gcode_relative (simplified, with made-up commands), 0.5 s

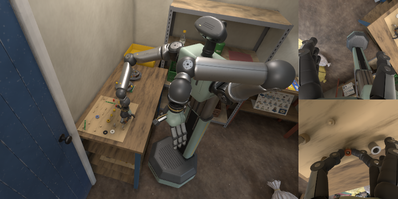R 470 -234 31, -2 -1 -100, -92 -39 2, 12, tips 0 -16 144, 23 83 143, 0 14 146, -23 82 144. L 493 266 546, 0 0 -100, 0 -100 0, 126, tips 0 76 145, 23 -74 147, 0 -74 147, -23 -74 147. Base. Camera 821 558 1135, -41 -59 -70, -86 51 8

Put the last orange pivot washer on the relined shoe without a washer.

T1 G91 G1 X-21.9 Y-33.4 Z49.5 A0.0 B0.1 C0.5 S0.0
T1 M100 (index) 0.0 -1.9 1.2
T1 M100 (ring) 0.0 -2.3 0.3
T2 G91 G1 X0.4 Y0.3 Z-0.2
